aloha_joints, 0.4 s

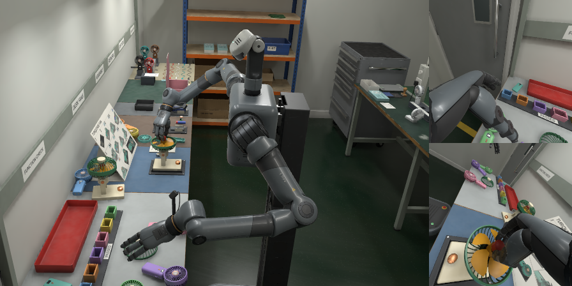R joints 44 92 -88 72 -19 57 64, 464 -485 186, 0 0 -100, 39 92 0, 19, tips 17 28 123, 25 64 124, 6 63 125, -13 41 59. L joints -42 30 31 122 -119 43 -145, 395 404 233, 45 -46 -76, -71 -70 1, 96, tips 17 13 122, 29 -106 123, 6 -107 125, -18 -107 121. Torso joints 780. Base. Camera 142 1462 1128, 2 -90 -44, -100 -5 4
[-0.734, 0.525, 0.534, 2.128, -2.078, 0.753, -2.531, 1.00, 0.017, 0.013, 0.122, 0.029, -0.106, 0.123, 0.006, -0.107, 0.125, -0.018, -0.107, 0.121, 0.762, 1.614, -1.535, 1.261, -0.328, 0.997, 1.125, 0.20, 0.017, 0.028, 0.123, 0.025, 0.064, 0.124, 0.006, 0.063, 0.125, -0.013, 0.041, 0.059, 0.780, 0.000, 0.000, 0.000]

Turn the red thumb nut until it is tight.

[-0.732, 0.525, 0.533, 2.128, -2.080, 0.753, -2.530, 1.00, 0.017, 0.013, 0.122, 0.029, -0.106, 0.124, 0.006, -0.107, 0.125, -0.018, -0.107, 0.121, 0.626, 1.843, -1.504, 1.742, -0.050, 0.227, 1.569, 0.05, 0.019, 0.043, 0.119, 0.024, 0.058, 0.123, 0.006, 0.056, 0.122, -0.013, 0.042, 0.056, 0.780, 0.000, 0.000, 0.000]
